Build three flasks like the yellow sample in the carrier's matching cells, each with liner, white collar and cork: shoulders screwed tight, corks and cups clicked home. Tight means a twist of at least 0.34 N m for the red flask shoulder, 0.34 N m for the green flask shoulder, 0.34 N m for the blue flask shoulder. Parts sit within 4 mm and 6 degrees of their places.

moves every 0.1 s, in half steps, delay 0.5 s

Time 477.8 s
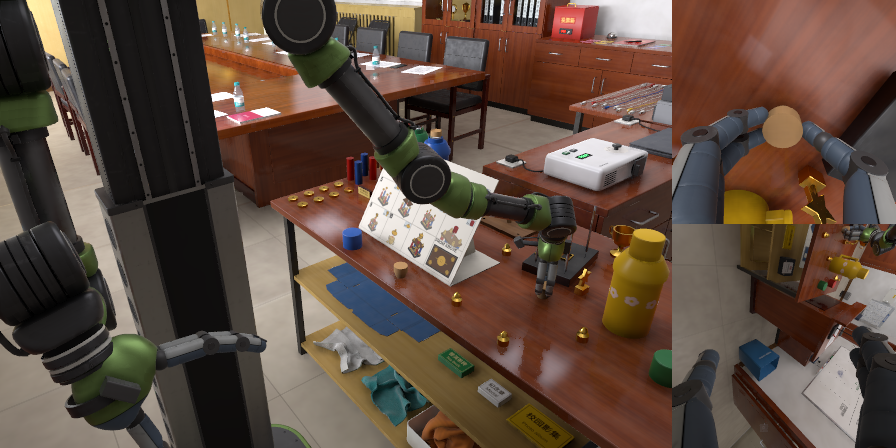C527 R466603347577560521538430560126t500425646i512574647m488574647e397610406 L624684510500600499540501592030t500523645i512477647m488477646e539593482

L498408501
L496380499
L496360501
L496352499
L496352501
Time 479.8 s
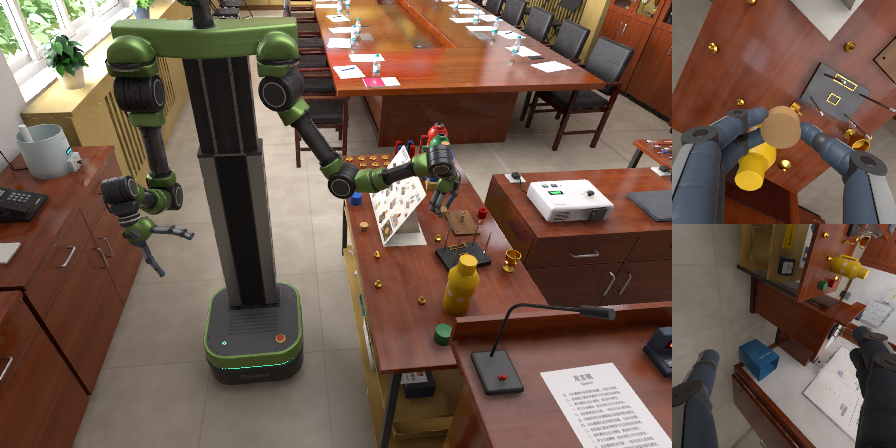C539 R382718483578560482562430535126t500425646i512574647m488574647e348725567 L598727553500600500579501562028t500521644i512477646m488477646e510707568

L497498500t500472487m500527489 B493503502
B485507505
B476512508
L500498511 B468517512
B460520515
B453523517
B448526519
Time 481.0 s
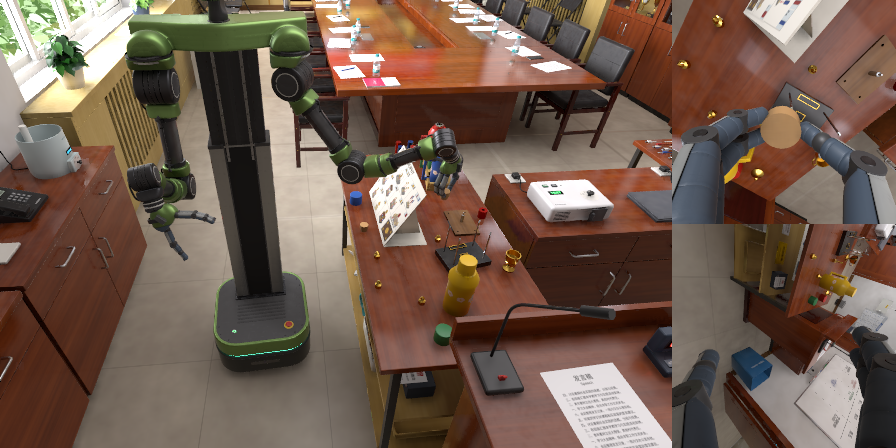C539 R396718504579560487560430538126t500425646i512574647m488574647e356725584 L608727585499600500575501566028t500521644i512477646m488477646e518707592

B434533524
B436532524
B439530522
B443528520
B448525518
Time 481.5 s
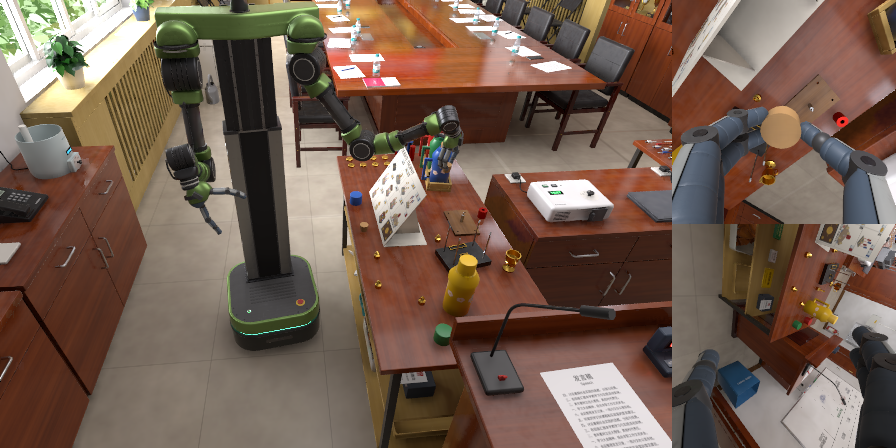C539 R415718538580560493557430543126t500425646i512574647m488574647e369725613 L620727636499600500570501572028t500521644i512477646m488477646e530707634

B455522517
B462519514
B469516511
B477512508
B486507506
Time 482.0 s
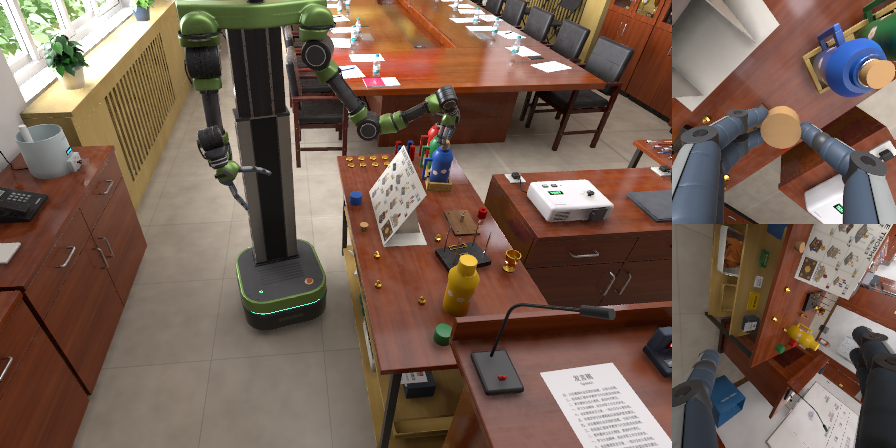C539 R432718572580560499553430547126t500425646i512574647m488574647e380725644 L628727686499600499564501577028t500521644i512477646m488477646e539707678

hold
Lt500473488
hold
hold
hold
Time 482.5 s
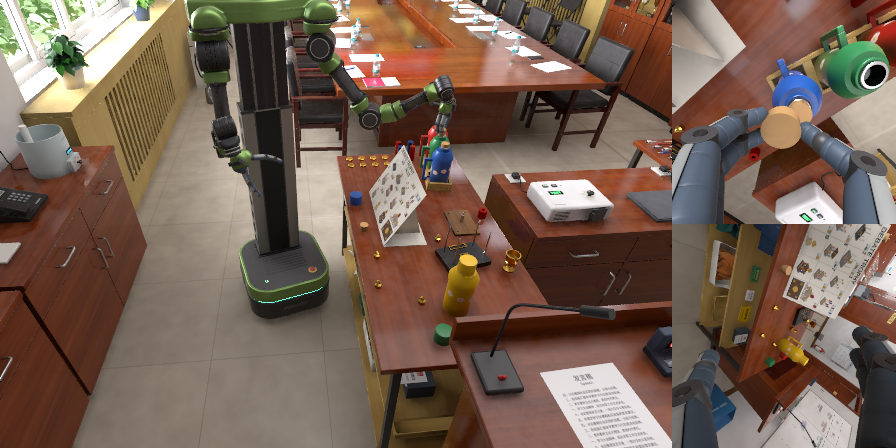C539 R439718591580560502551430550126t500425646i512574647m488574647e385725663 L631727713500600499561501579028t500521644i512477646m488477646e542707704

hold
hold
hold
hold
hold
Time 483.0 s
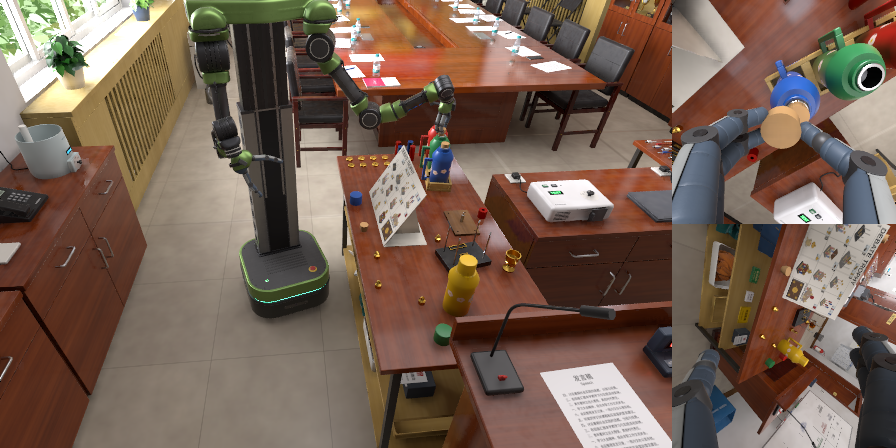C539 R439718590580560503551430550126t500425646i512574647m488574647e385725664 L630727713500600500560500580028t500522644i512477646m488477646e542707706

hold
hold
L499498507
L504504524500498500500
L511510548
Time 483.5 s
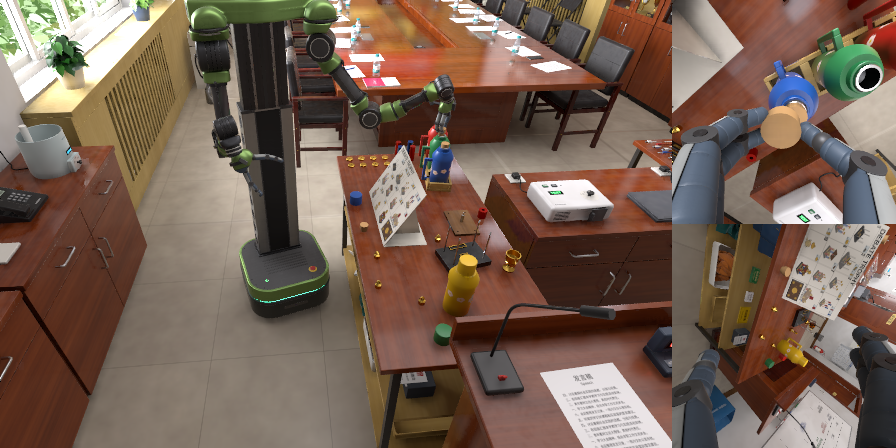C539 R439718591580560503551430550126t500425646i512574647m488574647e385725664 L631727714500600500560501580028t500522644i512477646m488477646e542707706

L520518575500494500500
L526522598499494499500
L530526611499492499500
L531526615499492499500
L530532608500492497500i500528488m500527488
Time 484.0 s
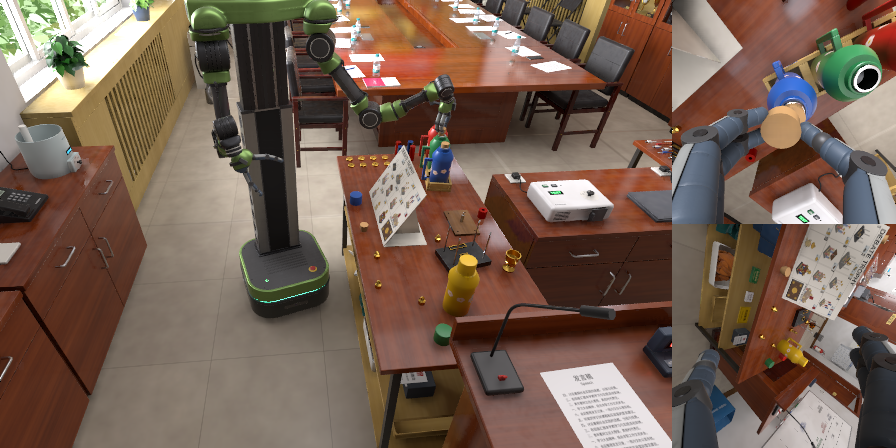C539 R439718591580560503551430550126t500425646i512574647m488574647e385725664 L631727715499600500560501580028t500522644i512477646m488477646e542707706

L526536598500494497500
L519540571500496497500
L509538544
L503528520
hold
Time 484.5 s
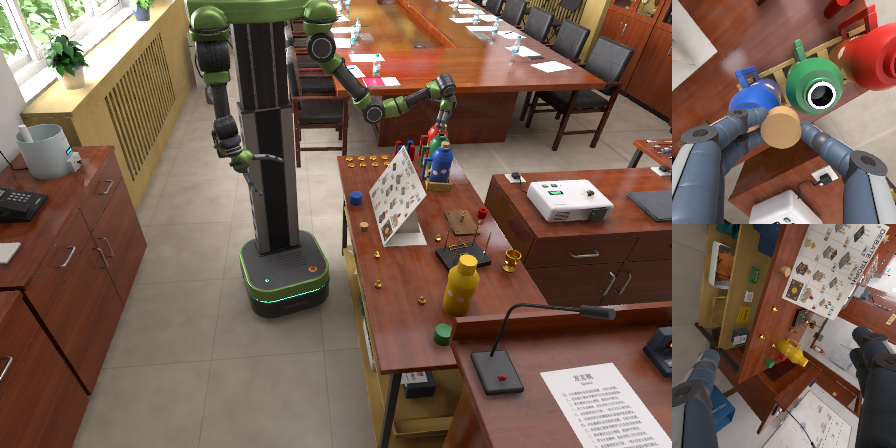C539 R439718591580560503551430550126t500425646i512574647m488574647e385725664 L637732735499600499556502583028t500522644i512477646m488477646e546704714

hold
hold
hold
L499504501497498503500
L499510501496498504500
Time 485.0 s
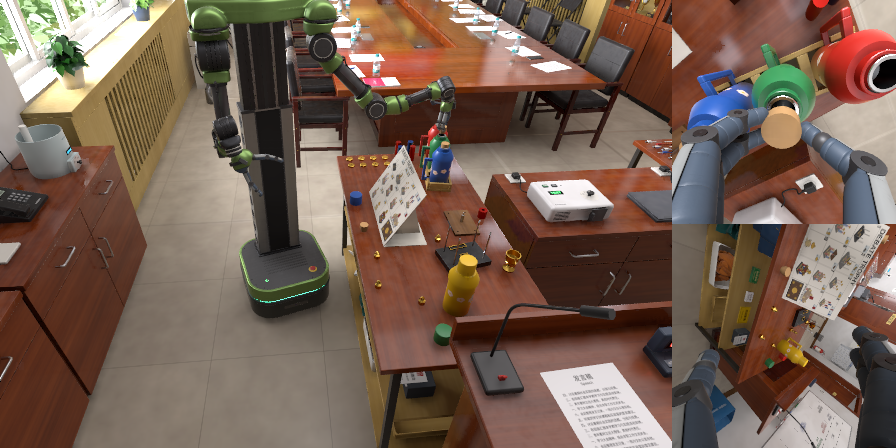C539 R439718591580560503551430550126t500425646i512574647m488574647e385725664 L641740747500600498554501584028t500522644i512477646m488477646e548702720

L499516501496500504500
L499520501
L496522501
L496522501
L496518501
L499514501
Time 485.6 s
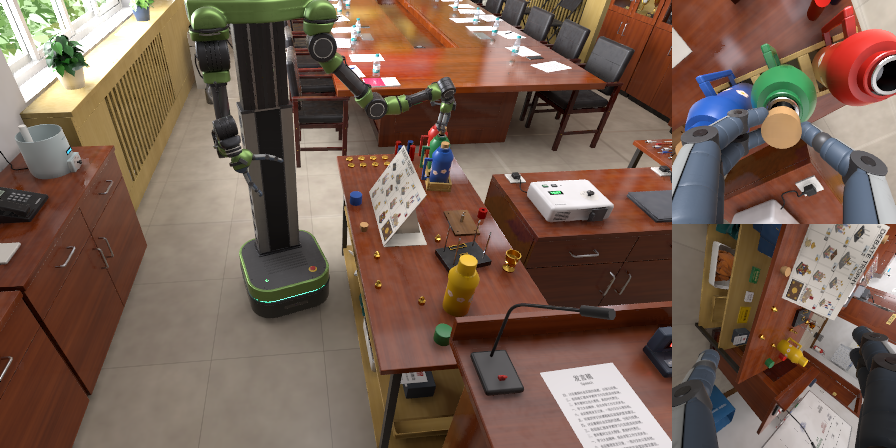C539 R439718591580560503551430550126t500425646i512574647m488574647e385725664 L641741747499600497554503584028t500522644i512477646m488477646e548702720

hold
hold
L496500501
hold
hold
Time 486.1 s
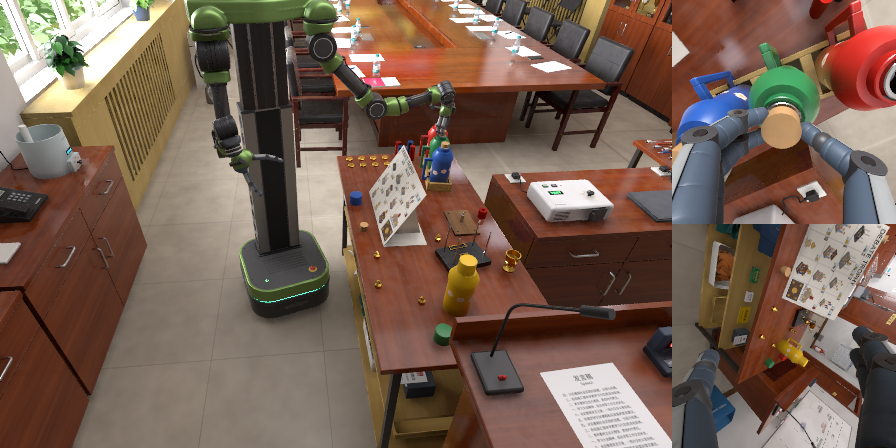C539 R439718591580560503551430550126t500425646i512574647m488574647e385725664 L641746747498600497554504584028t500522644i512477646m488477646e548702720

hold
L497508500
L497516500
L497524500
L496530501
L496530501
Lt500470485i500525491m500524491
L497518500
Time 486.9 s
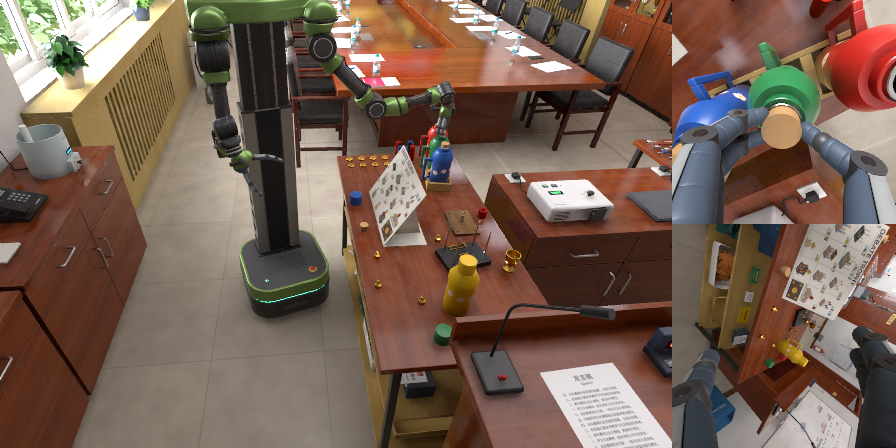C539 R439718591580560503551430550126t500425646i512574647m488574647e385725664 L641747747498600497554504584028t500522644i512477646m488478646e548702720

L499506501
L499496501
L499488501
L496486501
hold
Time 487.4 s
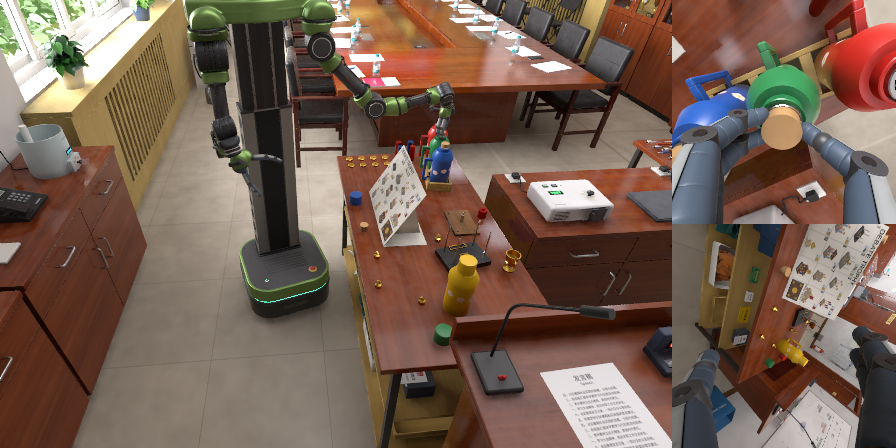C539 R439718591580560503551430550126t500425646i512574647m488574647e385725664 L641747747499600497554503584027t500522644i512477646m488478645e548702720

hold
hold
hold
L499494501
Lt500473488i500524491m500523492
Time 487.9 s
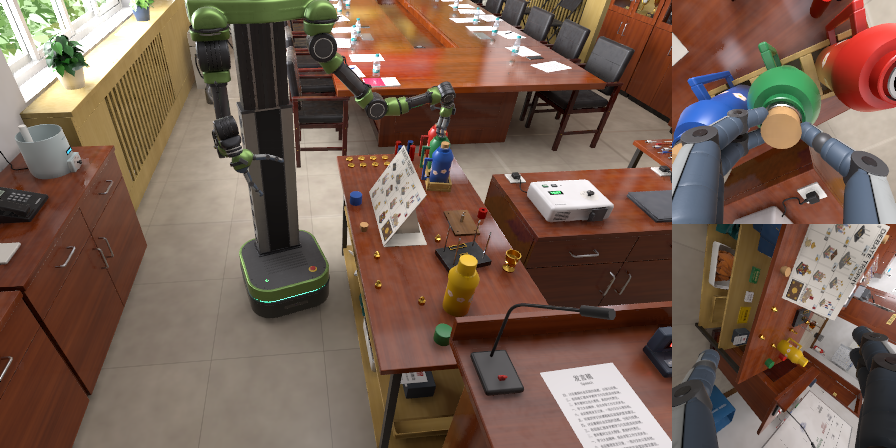C539 R440718591580560503551430550126t500425646i512574647m488574647e385725664 L641747747498600496554504584028t500522643i512477646m488477646e548702720

L499498501t500488496i500511497m500511497
L499502501t500501500i500499500m500499500
L496504501t500502500i500498500m500498500
Lt500502500i500497500m500497500
L496498501t500503500i500497500m500497500
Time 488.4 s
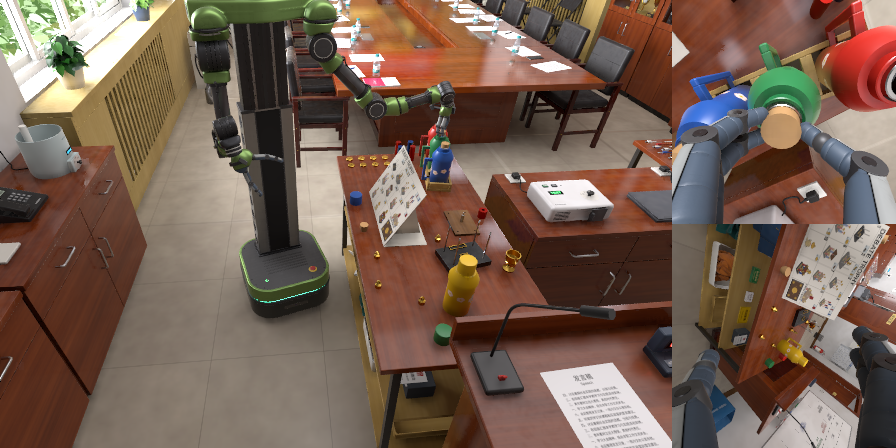C539 R439718591580560503551430550126t500425646i512574647m488574647e385725664 L641746747498600497554504584028t500522643i512477646m488477646e548702720

L497496500t500510501i500490500m500490500
L496474499t500516501i500487500m500488500
L493446493t500512501
L473428470500504500500i500494500m500494500
L448430439500510500500
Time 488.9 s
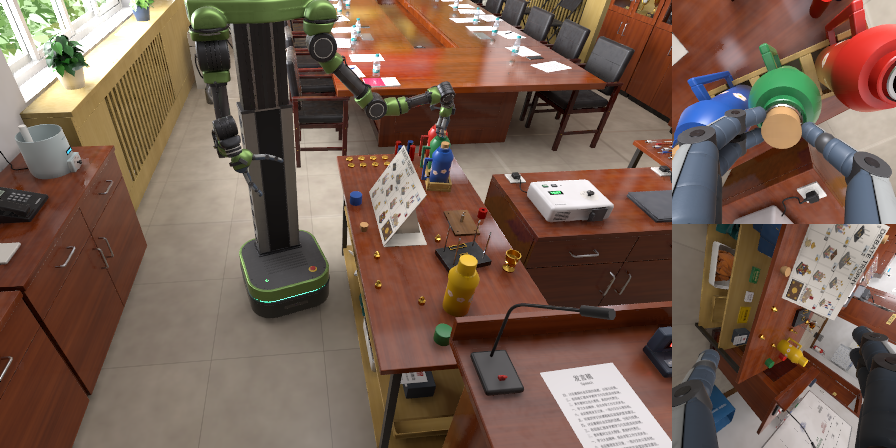C539 R439718591580560503551430550126t500425646i512574647m488574647e385725664 L641747747498600497554504584034t500525644i512474647m488474646e548702720

L422444414500516500500
L406454401499522501500
L398462401499526501500
L394468403499528501500
L391474405497530500500
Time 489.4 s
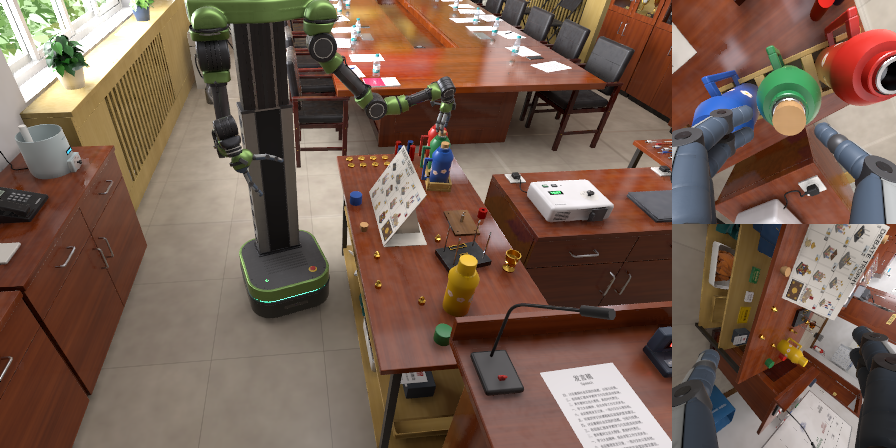C539 R440718591580560503551430550126t500425646i512574647m488574647e385725664 L639739744498600497555504584061t500539645i512462647m488462646e548702720

L388478405497532500500
L388480405497534500500
L387484404499536501500
L387490404499538501500
L387496404500538500500
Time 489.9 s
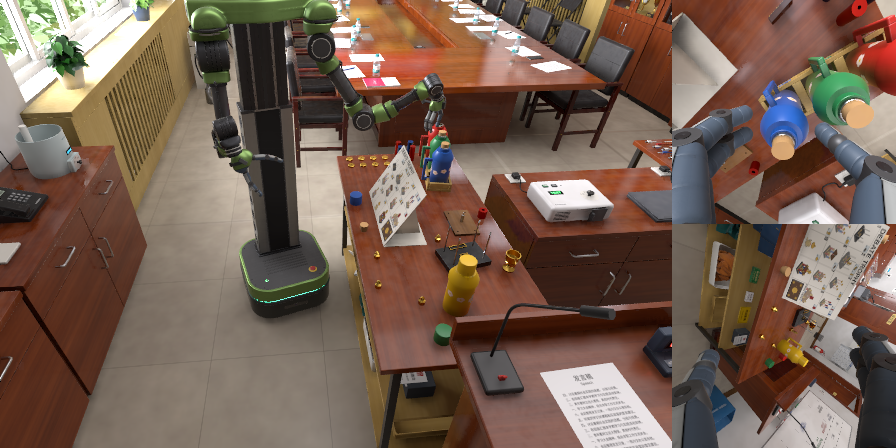C539 R439718591580560503551430550126t500425646i512574647m488574647e385725664 L621730725499600497568503574061t500540645i512461647m488462646e534712712

L388500405500540500500
L389504404500540500500
L391510403500540500500
L392518401499542499500
L395524398499542499500
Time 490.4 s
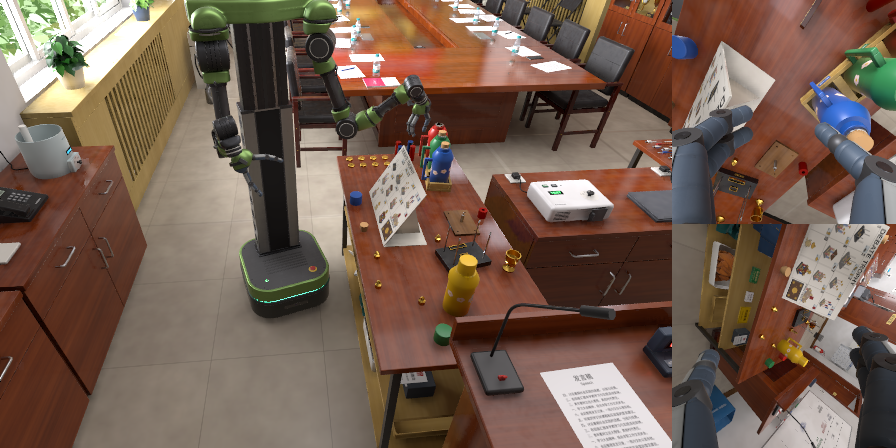C539 R439718591580560503551430550126t500425646i512574647m488574647e385725664 L598727706499600497583503555061t500540645i512461647m488462646e517720707

L398530398499542501500
L402536397499542501500
L405544397500544500500
L411552397499544499500
L415560396499542499500
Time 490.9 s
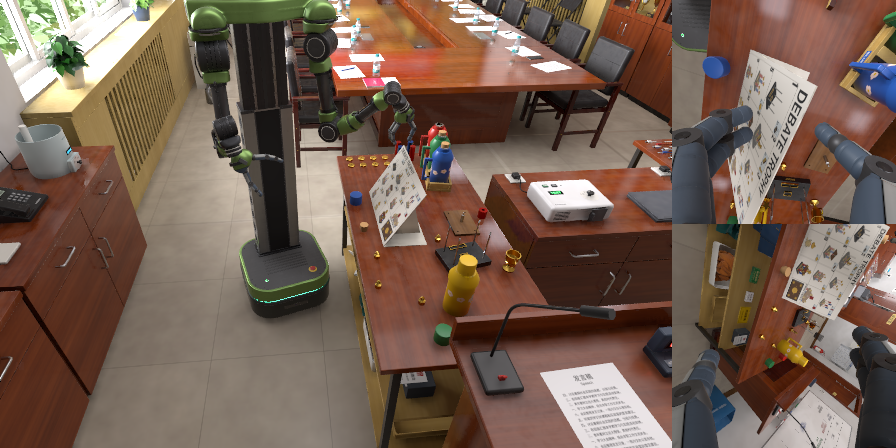C539 R439718591580560503551430550126t500425646i512574647m488574647e385725664 L577729686499600498595501530061t500540645i512461647m488462646e498724706

L421566396499542501500
L426574396500542500500
L433580397500540500500
L438588399499538499500
L446594402499538501500
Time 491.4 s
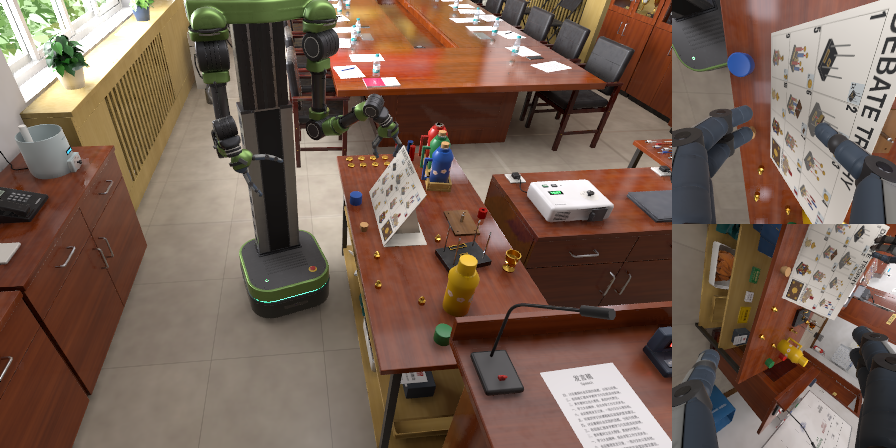C539 R439718591580560503551430550126t500425646i512574647m488574647e385725664 L557737665500600499600500500061t500540645i512461647m488462646e484725712

L452600405499536501500
L460608408499534501500
L467614412497532500500
L474620419497528500500
L481622429497524500500
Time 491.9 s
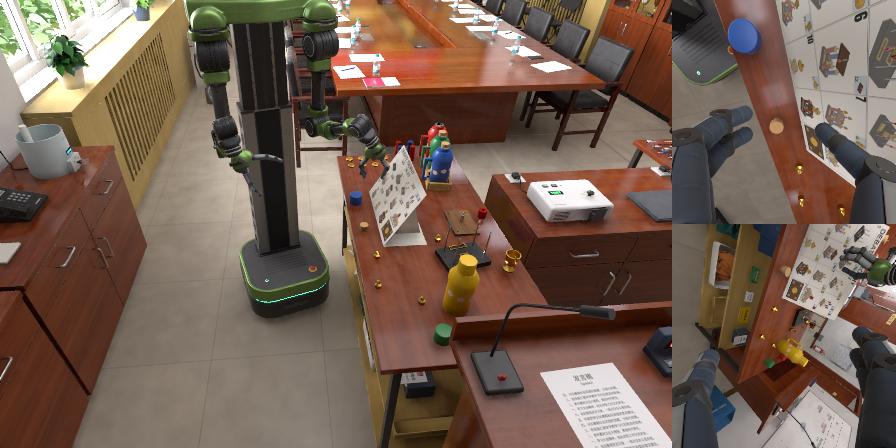C539 R439718591580560503551430550126t500425646i512574647m488574647e385725664 L544752644500600500596500473061t500540645i512461647m488462646e482725717

L488612448497518500500
L493594465497512500500
L497562483
L499534493499504501500
hold
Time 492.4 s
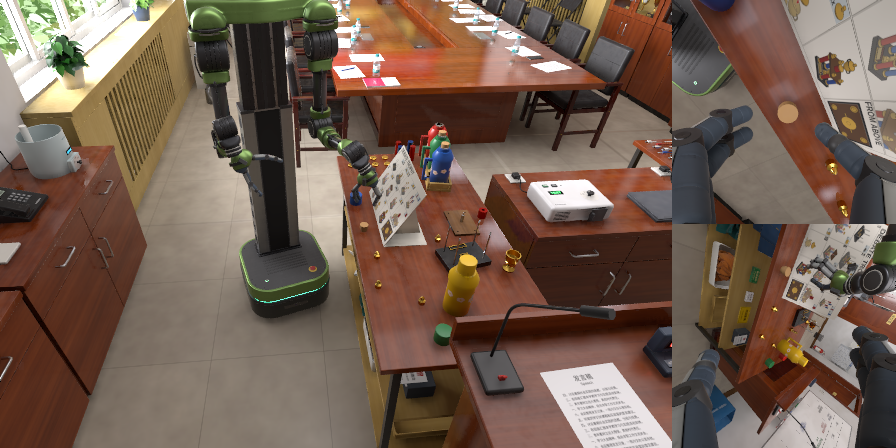C539 R439718591580560503551430550126t500425646i512574647m488574647e385725664 L536774626500600501588500452061t500540645i512461647m488462646e485725713

L499502501
hold
hold
hold
hold
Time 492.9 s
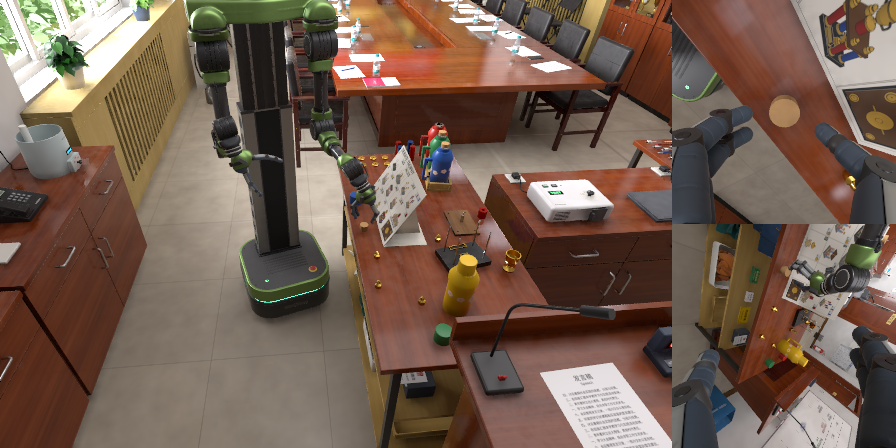C539 R439718591580560503551430550126t500425646i512574647m488574647e385725664 L535789620500600500584500446061t500540645i512461647m488462646e487725709

L501500501
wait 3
L500514503t500498500i500502500m500502500
L501528504500500497500t500495500i500505500m500505500
L501546504
L500554503t500495500i500505500m500505500
L499542501t500495500i500505500m500505500
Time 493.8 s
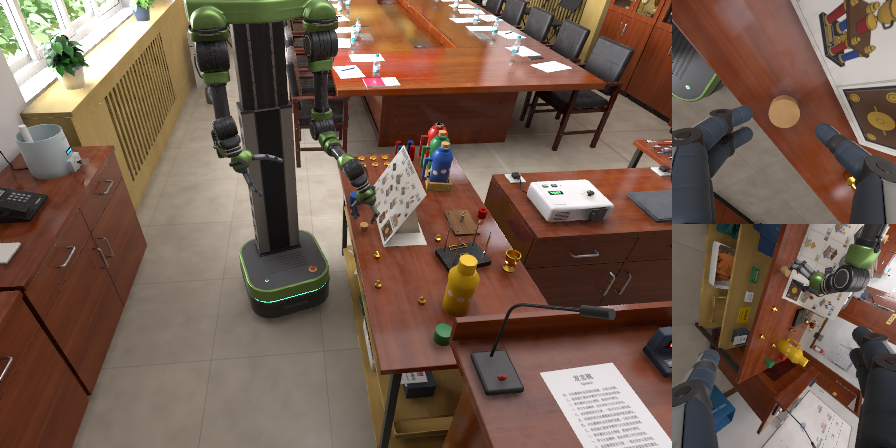C539 R439718591580560503551430550126t500425646i512574647m488574647e385725664 L535790620500600500584500446061t500540645i512461647m488462646e487725709

L499524501t500495500i500505500m500505500
Lt500495500i500505500m500505500
Lt500495500i500505500m500505500
Lt500495500i500505500m500505500
Lt500495500i500505500m500505500
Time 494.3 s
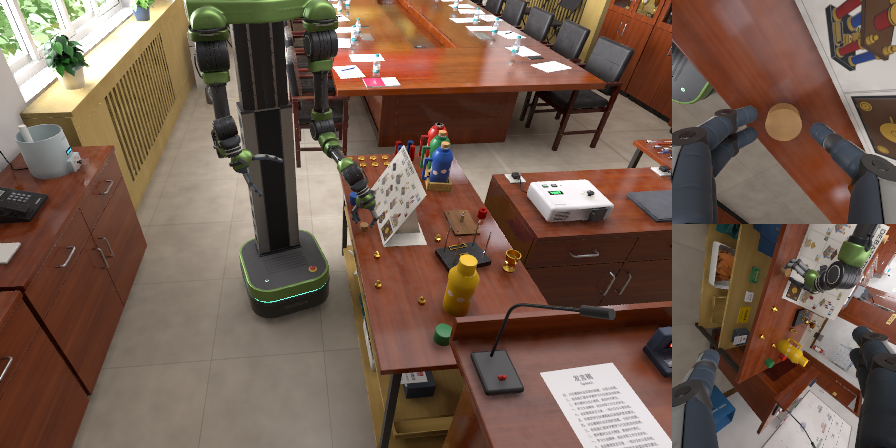C539 R439718591580560503551430550126t500425646i512574647m488574647e385725664 L536797620501600500584500446051t500534645i512466647m488467646e487725708

Lt500495500i500505500m500505500
Lt500495500i500505500m500505500
Lt500501500i500505500m500499500
L499498501500498500500t500496499i500503499m500503499
Lt500483494i500512496m500513496
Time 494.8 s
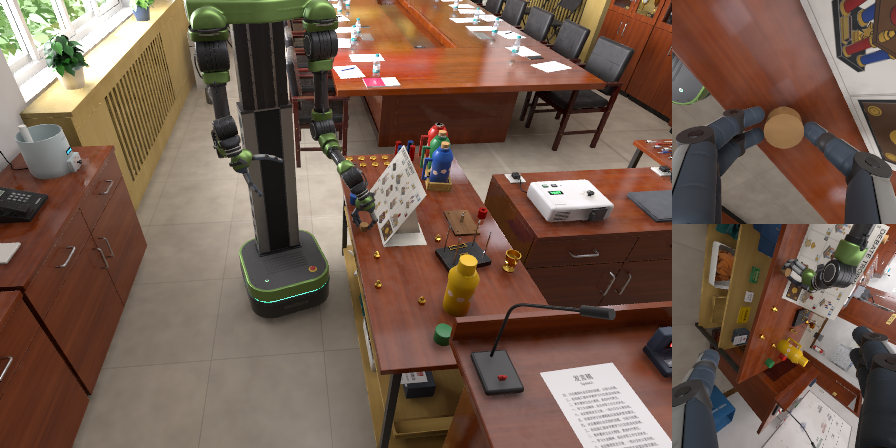C539 R439718591580560503551430550126t500425646i512574647m488574647e385725664 L536799620501600500584499446036t500527645i512474647m488474646e488725708

Lt500472487i500520492m500521492
Lt500476490i500518493m500518494
Li500519493m500519494
Li500520493m500520494
L501498501m500520493
